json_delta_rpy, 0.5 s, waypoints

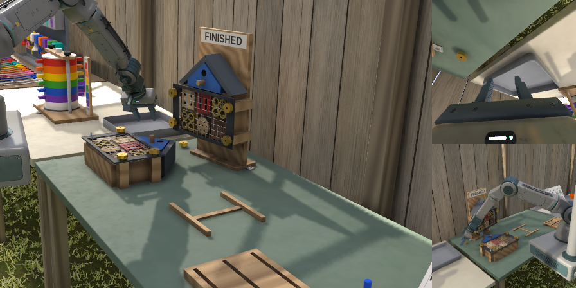R 590 493 99, 37 45 -81, -85 51 -10, 47. Base. Camera 119 -1332 597, 36 88 -30, 93 -37 3

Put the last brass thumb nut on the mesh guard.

{"arm": {"position": {"x": 37.9, "y": -14.7, "z": 15.5}, "rotation": {"roll": 4.0, "pitch": 1.1, "yaw": -23.2}}}
